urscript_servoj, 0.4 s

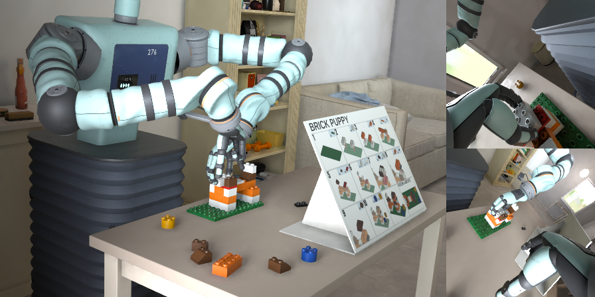R joints 65 47 -45 93 123 -90 -20, 501 -95 163, 1 -1 -100, -11 99 -1, 54, tips 13 -6 105, 13 85 105, 5 37 62. L joints 86 57 -97 123 88 -35 1, 357 49 86, 1 0 -100, 4 100 0, 41, tips 13 -12 104, 18 -65 105, 4 -66 105. Torso joints 216. Base. Camera 1219 -1027 467, -61 76 -22, 77 63 5
servoj([1.1294, 0.8134, -0.7828, 1.6163, 2.1446, -1.5674, -0.3467]) # right
rq_move(83) # right
set_thumb([0.013, -0.006, 0.105]) # right
set_index([0.013, 0.085, 0.105]) # right
set_middle([0.005, 0.037, 0.062]) # right
servoj([1.5088, 0.9900, -1.6843, 2.1529, 1.5364, -0.6040, 0.0227]) # left
rq_move(124) # left
set_thumb([0.013, -0.012, 0.104]) # left
set_index([0.018, -0.065, 0.105]) # left
set_middle([0.004, -0.066, 0.105]) # left
set_torso([0.216])
set_base([0.000, 0.000, 0.0000])

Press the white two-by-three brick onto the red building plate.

servoj([1.1230, 0.8194, -0.7809, 1.6237, 2.1334, -1.5564, -0.3360]) # right
rq_move(76) # right
set_thumb([0.013, -0.007, 0.104]) # right
set_index([0.013, 0.084, 0.105]) # right
servoj([1.5053, 0.9895, -1.6859, 2.1496, 1.5364, -0.6022, 0.0179]) # left
rq_move(171) # left
set_thumb([0.014, -0.030, 0.101]) # left
set_index([0.017, -0.054, 0.103]) # left
set_middle([0.004, -0.060, 0.103]) # left
set_base([0.000, 0.000, -0.0003])
